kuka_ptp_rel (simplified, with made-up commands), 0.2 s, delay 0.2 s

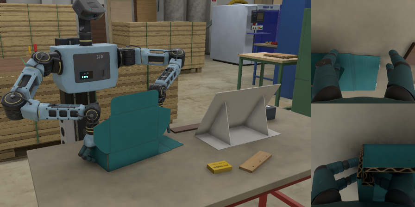R joints 51 43 -73 106 59 -87 -31, 419 -158 798, 1 -2 -100, -1 100 -2, 10, tips 19 -13 109, 19 13 109, -19 13 109, -19 -13 109. L joints 91 57 -117 121 77 -67 -23, 373 209 828, -1 -1 -100, -2 100 -1, 112, tips 19 66 131, 19 -65 132, -19 -66 131, -19 66 131. Torso joints 693. Base. Camera 1470 -635 1388, -76 58 -28, 61 79 0

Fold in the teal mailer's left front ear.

R: GRIP(0.0)
R: SET_index({index_x 0.0, index_y -0.5, index_z -0.9})
L: PTP_REL {A1 -1.19, A2 -5.96, A3 1.62, A4 -3.27, A5 0.69, A6 -0.67, A7 2.71}
L: SET_middle({middle_x 0.0, middle_y -0.4, middle_z -1.0})
